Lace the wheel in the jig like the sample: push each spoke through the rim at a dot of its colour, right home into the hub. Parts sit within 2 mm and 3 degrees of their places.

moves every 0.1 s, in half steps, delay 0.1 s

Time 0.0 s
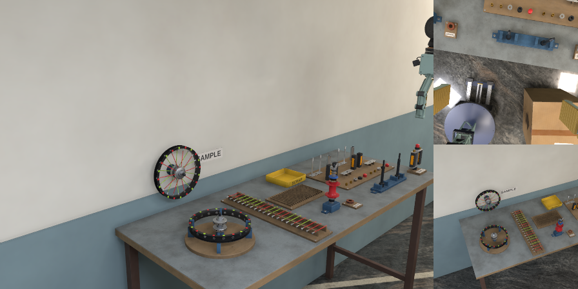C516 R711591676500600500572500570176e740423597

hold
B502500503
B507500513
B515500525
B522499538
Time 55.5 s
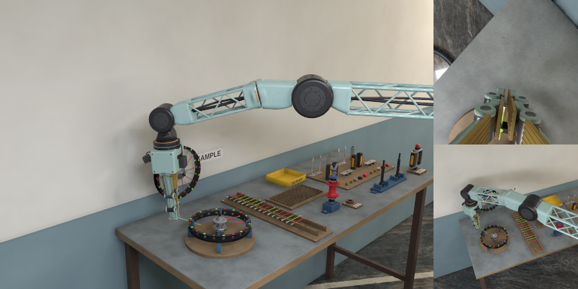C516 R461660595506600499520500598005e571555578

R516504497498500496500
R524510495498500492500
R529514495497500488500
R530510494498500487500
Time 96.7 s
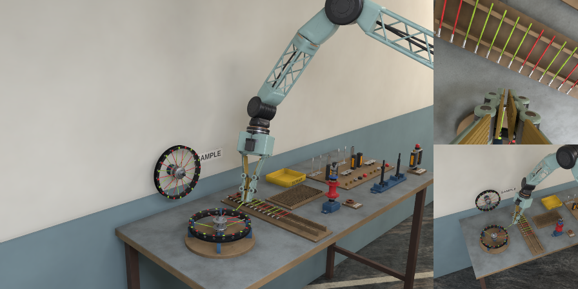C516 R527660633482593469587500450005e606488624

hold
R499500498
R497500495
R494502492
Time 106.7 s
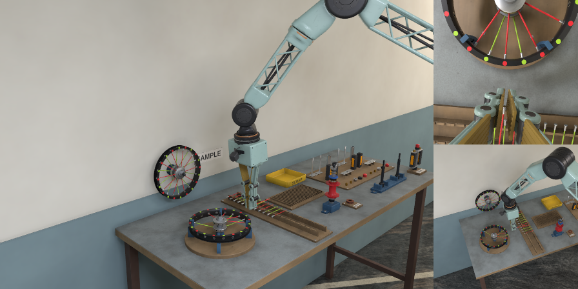C516 R527658616507600504439501579005e596483592

R381476538503556512500
R375480531501558511500
R374484523499558512500
R374488514497558512500
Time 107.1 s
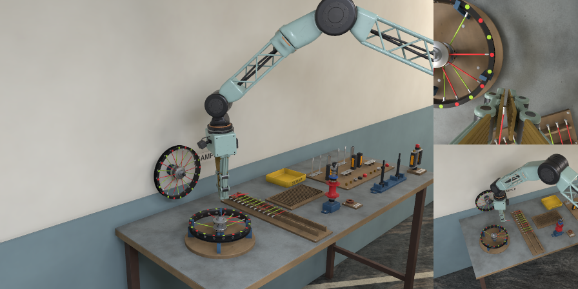C516 R501652624504600502476499597005e590496595

R376490506495556513500
R382492499494552514500
R392496492491550513500
R400498486490548511500
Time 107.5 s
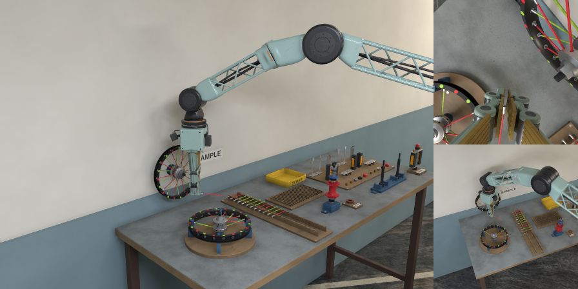C516 R476649625499600498516502599005e582517597

R410504475490544511500
R421510465491538509500
R440516458493526508500
R460524453495514504500
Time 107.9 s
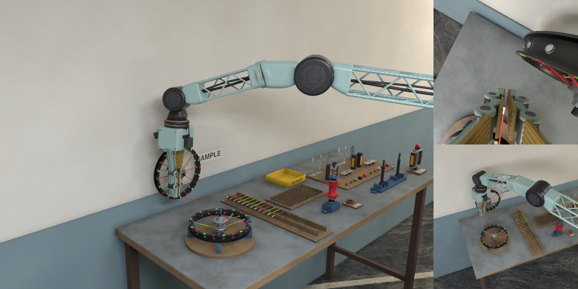C516 R458649618494600493545509589005e576541596

R479530457
R490538469
R503538492499500503500
R511534510
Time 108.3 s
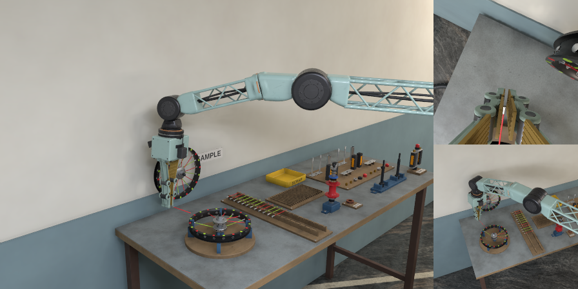C516 R454657611492599492548511587005e574551591

R511518513
R503508507
hold
hold
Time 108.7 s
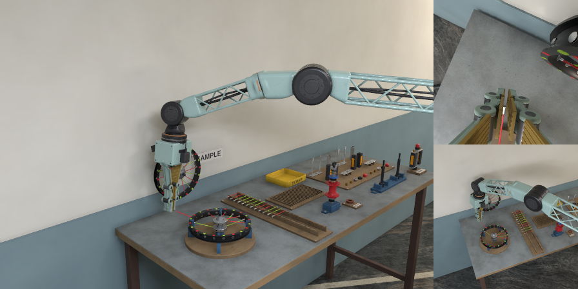C516 R456660613491599491548512587005e575548593

R502500499
R504500498499500498500
R509502496496500497500
R513508494496500495500
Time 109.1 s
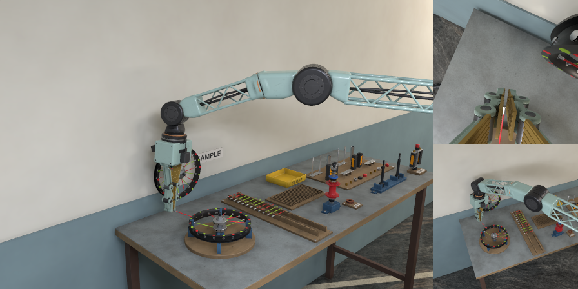C516 R456660612492599491548512587005e574548593

R520508490497500493500
R526510485495500489500
R532512480493500486500
R537512480490500485500
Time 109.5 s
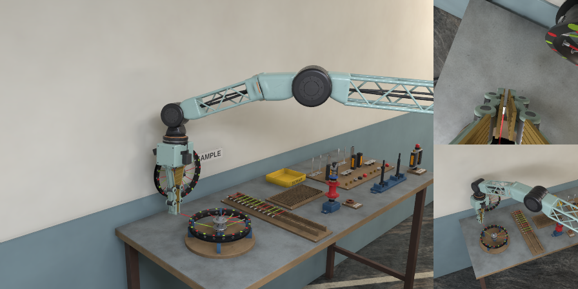C516 R461662610497599488549512587005e574549593

R539508479490500485500
R540504481490500485500
R535504481493500486500
R530504483493500486500
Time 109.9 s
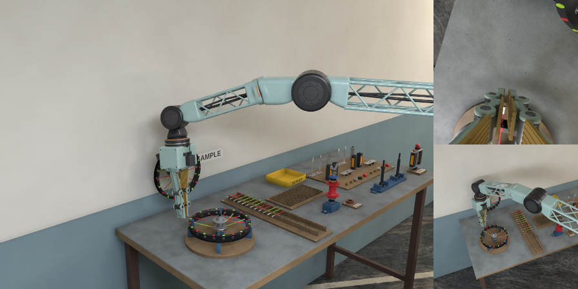C516 R468664605507598482550512586005e574553593

R523500487495500489500
R516502492497500493500
R513498494
R511500495498500496500
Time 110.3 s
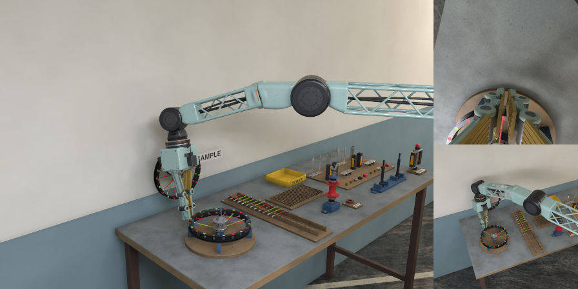C516 R473664603513597479551511585005e574557593

R511498495
R509498496
R505496497
hold
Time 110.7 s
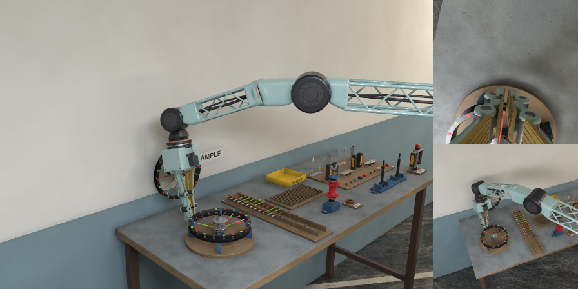C516 R475664602514597479551511585005e574554593

hold
R502498499498500501510
R502498499498500501504
hold
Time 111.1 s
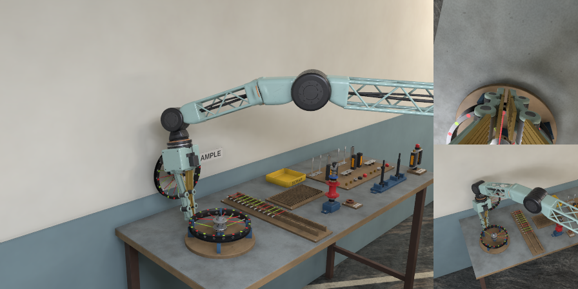C516 R475664602513597478551512585006e574552593

hold
R496500500
R489502505
R487504506
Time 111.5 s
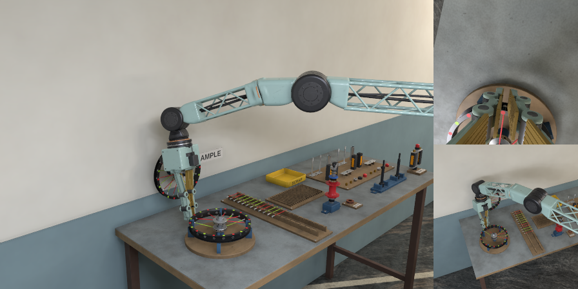C516 R474663602514597478551512585010e574554593

hold
hold
hold
R500500500500500500490
R500500500
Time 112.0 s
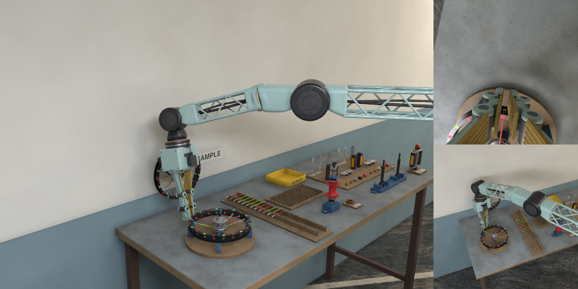C516 R473664603514597478551512585010e574560594

hold
hold
R502500499
R509498496
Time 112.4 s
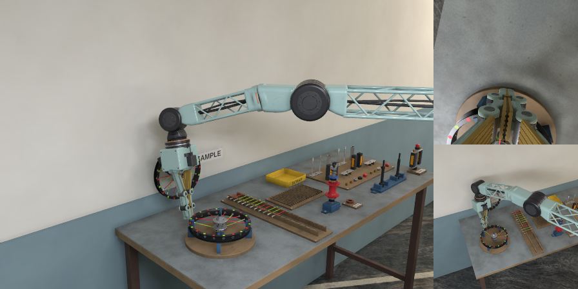C516 R473664603514597478551512585000e574561594

R513496494
R509496496
hold
hold
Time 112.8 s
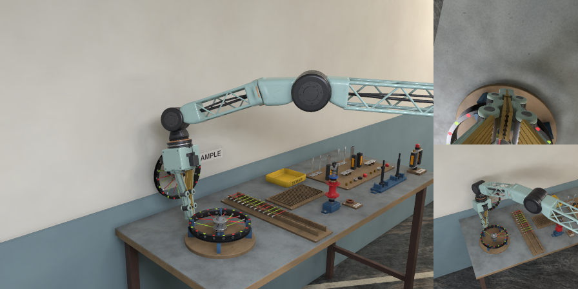C516 R475664602513597478551512585000e574552593

R493492503
R487484511500498500500
R502480519501496502500
R524474526501496502500
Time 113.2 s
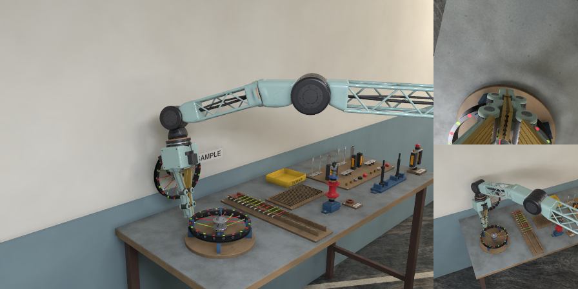C516 R473662603514597478550512586000e574557594

R534466530501494502500
R536470529501492502510
R550474525504484503500
R563472525505476506500
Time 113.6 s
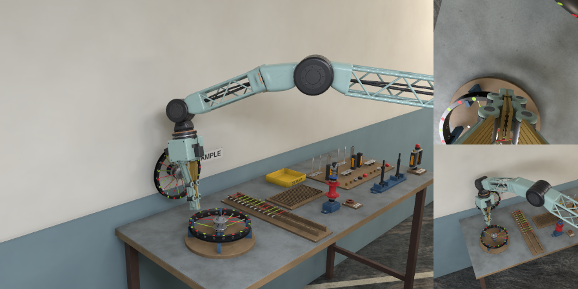C516 R479657609513597479546513588000e577538597

R568474525505474506500
R574478524505470506500
R586486521507462505500
R598490519508454507500
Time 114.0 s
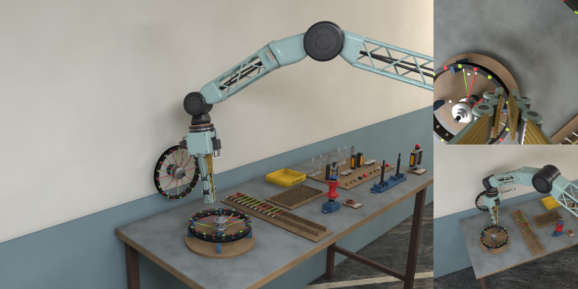C516 R494652614511598484528512595010e584512598

R606500518508448507500
R618512514510442506500
R619526507509436505500
R615538500508430503500
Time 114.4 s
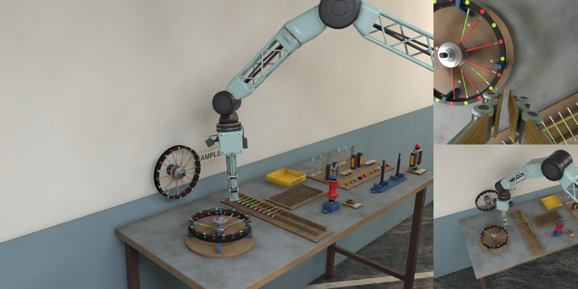C516 R517652618506600493489507599010e595488597

R599548494507430501500
R582550490505438502500
R561542488504452500500
R540532492502472499500
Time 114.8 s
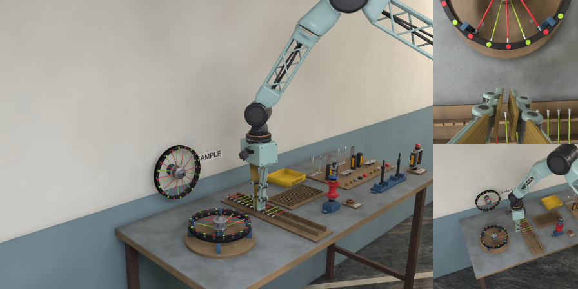C516 R539662617502600501443501582010e600479596

R523520493501488497500
R510510497
hold
hold
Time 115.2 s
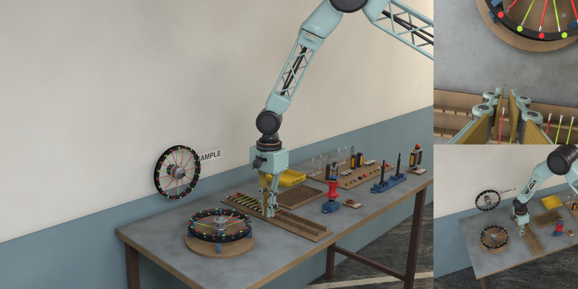C516 R545666615502600503432499573010e600479596

hold
R502510504
R503520505
R505524506
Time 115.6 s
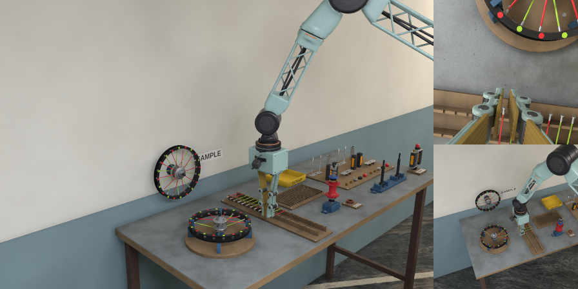C516 R545667615503600502432500574010e599480596

R506518504
R507510505
R505504506
R504500505
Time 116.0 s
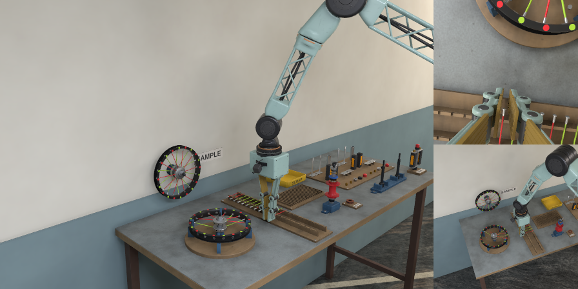C516 R546671617503600502432500574010e598483598

R504500503
hold
hold
R500500500500500500490
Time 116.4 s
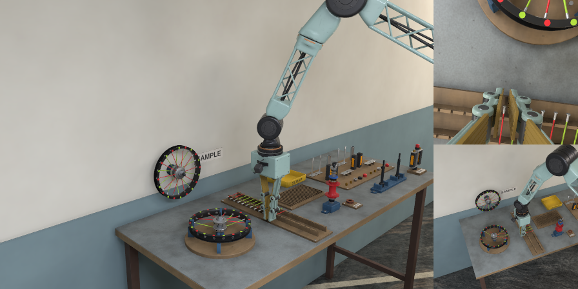C516 R547671617503600502432500574010e598483598

hold
hold
hold
hold
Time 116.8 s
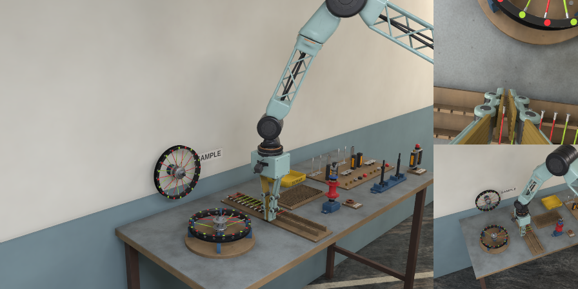C516 R547671617503600502432500574005e598483598

hold
R493496495
R485490487
R479476479
R469466477
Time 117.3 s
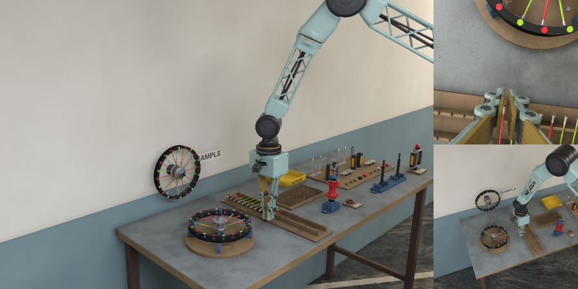C516 R545670616503600502432500574005e598482597

R443466497503506505500
R415478521504510509500
R395488535503514510500
R380490540503518512500
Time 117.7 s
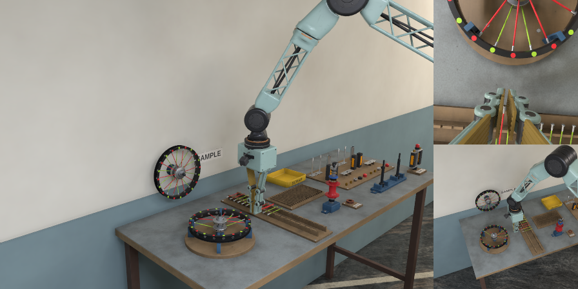C516 R531663617500600504436497577005e597482594

R370492538506522513500
R364496532505522511500
R362498513507520510500
R360500494505520511500
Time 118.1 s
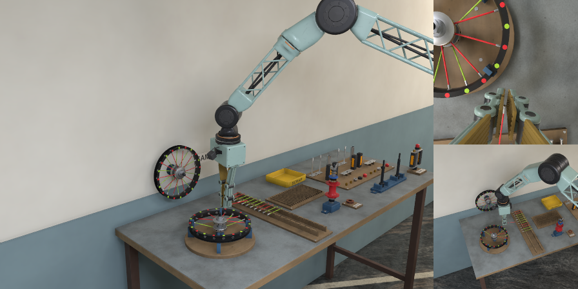C516 R503661624497600506450493586005e591495595

R361502474506522513500
R365502461506522513500
R377502448505520511500
R387502441503520512500
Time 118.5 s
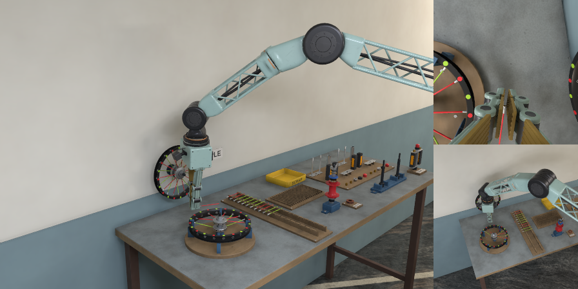C516 R474661618495599509464490593005e580516589

R399504438503518512500
R411504432503518510500
R422504426503518510500
R438504417501518511500
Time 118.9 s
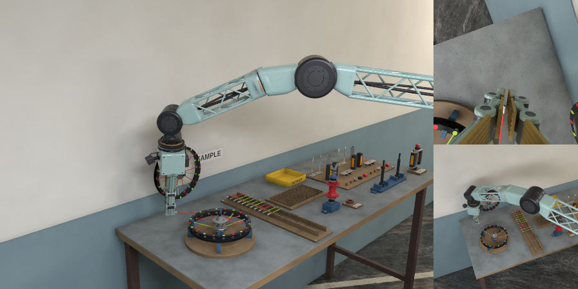C516 R454661604493599512479487597005e573540579

R456504413500518509500
R481502416499512503500
R503502428498506496500
R515500448497502493500
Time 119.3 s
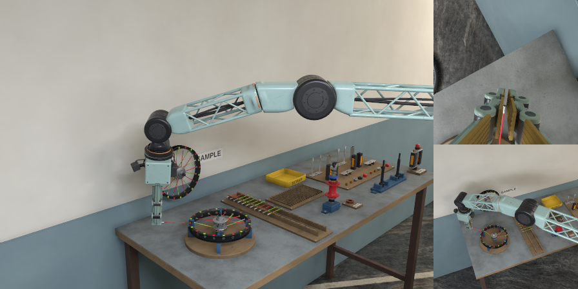C516 R447661586491599513490486598005e570554567

R516500468496500491500
hold
R505502496
hold
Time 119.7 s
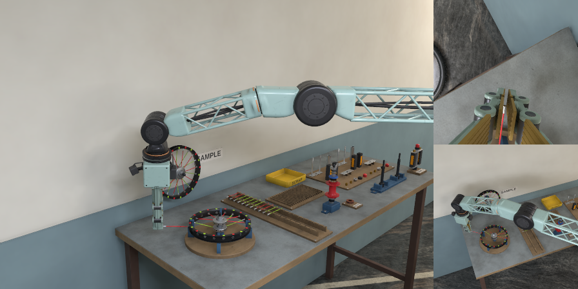C516 R449661580495599512490488599005e570557563

hold
hold
R501500502
R504498503
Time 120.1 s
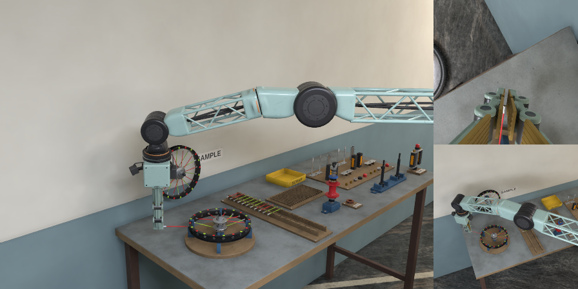C516 R449661580496599512490488599005e569558564

R510500502501500497500
R516502501500500496500
R521508501501500493500
R530506503501500488500
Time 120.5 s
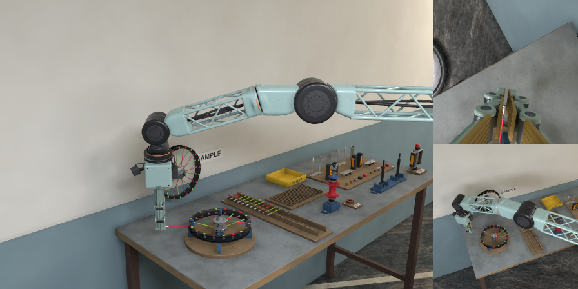C516 R452662580498599512490488599005e570555564

R538510504502500486500
R545508505501500484500
R545506505502500486500
R545504505502500486500
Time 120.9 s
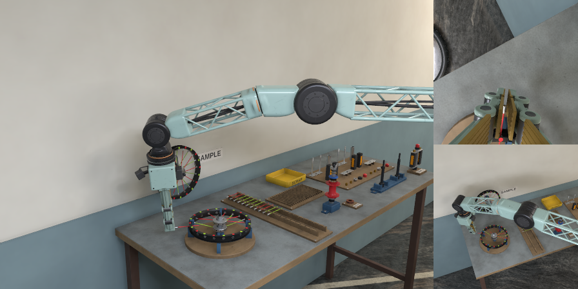C516 R460663581506599513488488599005e570556564

R540500505502500486500
R533500504502500486500
R526502503
R519502502501500493500
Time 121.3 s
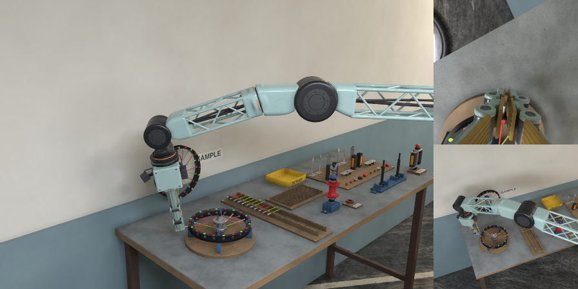C516 R467664582515598514487488598005e570554564

R513496500500500496500
R512502501
R510498502
R507498501
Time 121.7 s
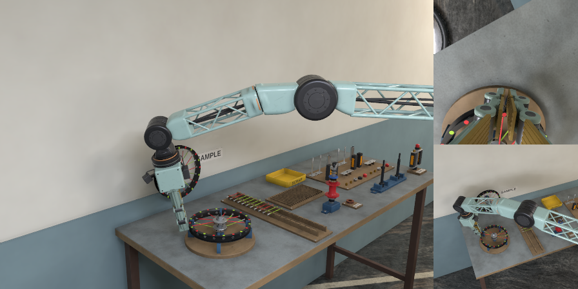C516 R470664582517597514487488598005e570553564

hold
hold
R502498499500500500510
R502498499500500500503
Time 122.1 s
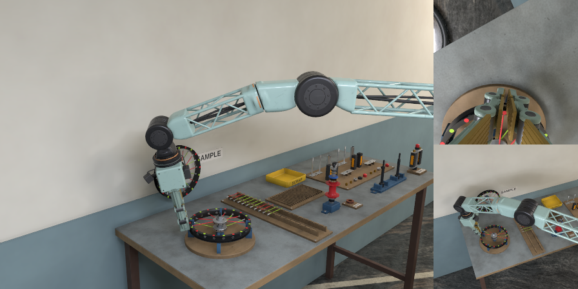C516 R471664583517597514487488598005e570551564

R500496500497502499500
R495482504487502500500
R493464503477502502500
R495452503481502507500
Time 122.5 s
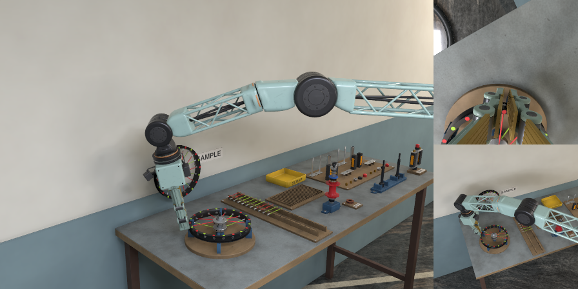C516 R470661583517598508487494599008e570551566

R503458501489500510500
R519472502496500511500
R531486505498500510500
R540496505498500510500
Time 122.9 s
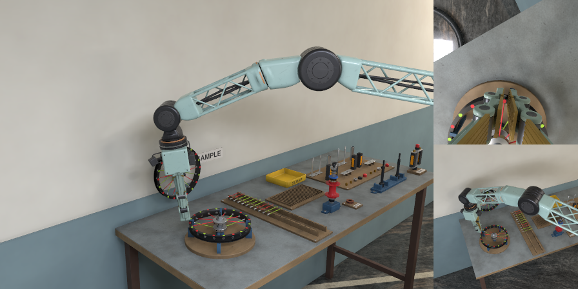C516 R472654583511599502488499599008e573533570

R550500507497500512500
R559504507497500512500
R545514505498500510500
R519526502
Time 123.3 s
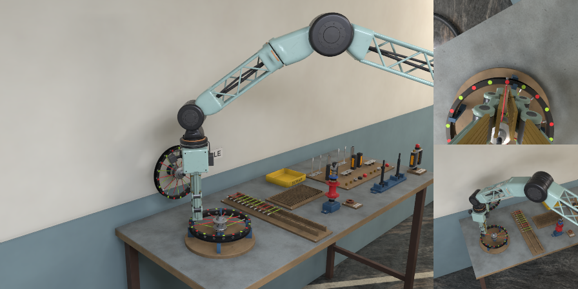C516 R483655585501600500488500599008e580509572

R503530501
R497526499499500498500
R499516498
R500510500
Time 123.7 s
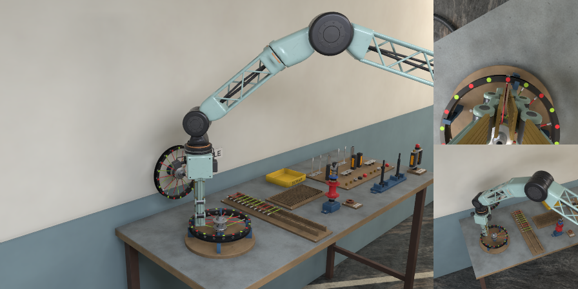C516 R484661585500600500488500599008e580509573

hold
hold
R499498498500500500492
hold
R500500500
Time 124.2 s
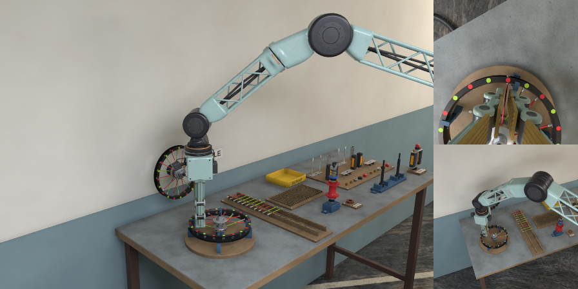C516 R484662585500600500488500599008e580509573

hold
hold
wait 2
R504500500
R507500501
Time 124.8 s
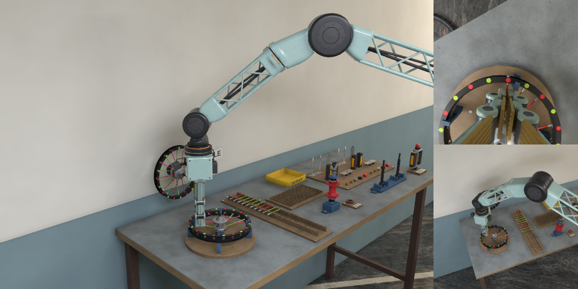C516 R484661585500600500488500599001e580509573

R510498502
R507500501
R504500500
hold
